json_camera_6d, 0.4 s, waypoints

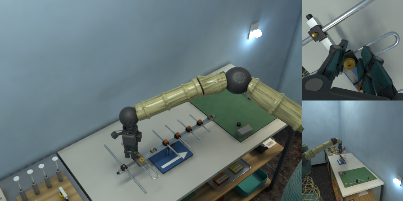R -92 240 1655, 0 74 67, 17 -66 73, 31. Base. Camera 2231, 0 -75 -67
{"arm": {"position": [-0.092, 0.240, 1.655], "rotation": [-0.986, -0.109, 0.127, 0.167, -0.661, 0.732], "gripper": 0.031}, "base": [0.000, 0.000, 0.000]}

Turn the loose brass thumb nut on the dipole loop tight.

{"arm": {"position": [-0.092, 0.244, 1.651], "rotation": [-0.998, 0.041, -0.041, -0.058, -0.668, 0.742], "gripper": 0.012}, "base": [0.000, 0.000, 0.000]}
